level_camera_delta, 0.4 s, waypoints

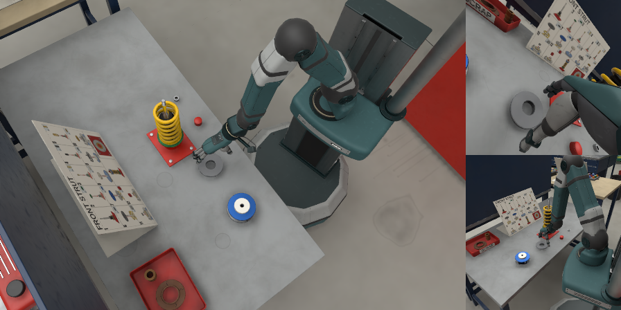R 6 1312 546, 0 100 0, -96 0 -28, 96, tips 15 -13 123, 22 106 124, 4 106 125. Base. Camera 1372, 5 92 39, 100 -6 0

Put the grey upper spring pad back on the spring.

R493520484500497500500t500500500i500500500m500500500 B500500500
